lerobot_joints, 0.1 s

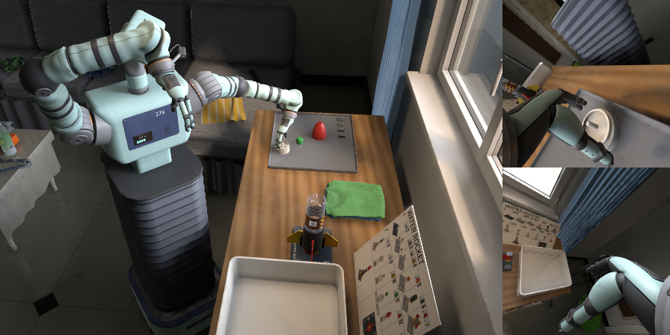R joints 149 48 -91 89 -102 105 -142, 404 -10 644, 0 0 -100, 100 0 0, 81, tips 13 -10 103, 18 89 104, 3 90 105. L joints -40 48 39 58 138 -114 -94, -22 627 53, 0 0 -100, -52 86 0, 81, tips 13 10 103, 18 -88 105, 4 -89 105. Torso joints 293. Base. Camera 1295 -353 1242, -66 40 -63, 54 84 -2
{"right_j1.pos": 148.8, "right_j2.pos": 48.5, "right_j3.pos": -91.0, "right_j4.pos": 89.4, "right_j5.pos": -102.5, "right_j6.pos": 104.6, "right_j7.pos": -142.2, "right_grip.pos": 100, "right_thumb_x.pos": 12.6, "right_thumb_y.pos": -10.4, "right_thumb_z.pos": 103.3, "right_index_x.pos": 17.8, "right_index_y.pos": 89.0, "right_index_z.pos": 104.3, "right_middle_x.pos": 3.4, "right_middle_y.pos": 89.6, "right_middle_z.pos": 105.3, "left_j1.pos": -40.3, "left_j2.pos": 47.9, "left_j3.pos": 38.8, "left_j4.pos": 57.5, "left_j5.pos": 138.5, "left_j6.pos": -113.7, "left_j7.pos": -93.8, "left_grip.pos": 100, "left_thumb_x.pos": 12.7, "left_thumb_y.pos": 10.2, "left_thumb_z.pos": 103.3, "left_index_x.pos": 18.2, "left_index_y.pos": -87.7, "left_index_z.pos": 104.7, "left_middle_x.pos": 3.6, "left_middle_y.pos": -88.5, "left_middle_z.pos": 105.2, "t1.pos": 292.9, "forward.pos": 0.0, "left.pos": 0.0, "turn_left.pos": 0.0}

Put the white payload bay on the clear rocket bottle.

{"right_j1.pos": 148.9, "right_j2.pos": 48.5, "right_j3.pos": -91.0, "right_j4.pos": 89.5, "right_j5.pos": -102.4, "right_j6.pos": 104.6, "right_j7.pos": -142.2, "right_grip.pos": 100, "right_thumb_x.pos": 12.6, "right_thumb_y.pos": -10.3, "right_thumb_z.pos": 103.3, "right_index_x.pos": 17.8, "right_index_y.pos": 89.0, "right_index_z.pos": 104.3, "right_middle_x.pos": 3.4, "right_middle_y.pos": 89.6, "right_middle_z.pos": 105.3, "left_j1.pos": -37.0, "left_j2.pos": 47.4, "left_j3.pos": 37.8, "left_j4.pos": 53.1, "left_j5.pos": 136.0, "left_j6.pos": -113.3, "left_j7.pos": -96.7, "left_grip.pos": 100, "left_thumb_x.pos": 13.0, "left_thumb_y.pos": 11.0, "left_thumb_z.pos": 103.5, "left_index_x.pos": 18.2, "left_index_y.pos": -87.9, "left_index_z.pos": 104.8, "left_middle_x.pos": 3.6, "left_middle_y.pos": -88.7, "left_middle_z.pos": 105.1, "t1.pos": 292.8, "forward.pos": 0.0, "left.pos": 0.0, "turn_left.pos": 0.0}
